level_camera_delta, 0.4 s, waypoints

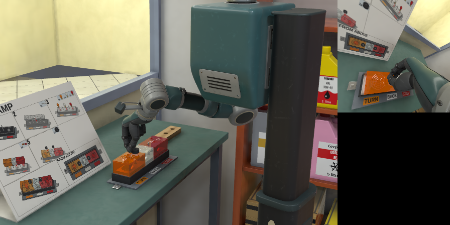R -111 548 1349, 0 100 0, -56 0 83, 0, tips 27 46 120, 23 56 124, 5 61 126, -10 43 56, -22 41 51. Base. Camera 636, 0 30 95, 100 0 0

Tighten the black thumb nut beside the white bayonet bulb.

R505499497500490499544t485466505i500517501m501514499r500498506l500498505 B500500500
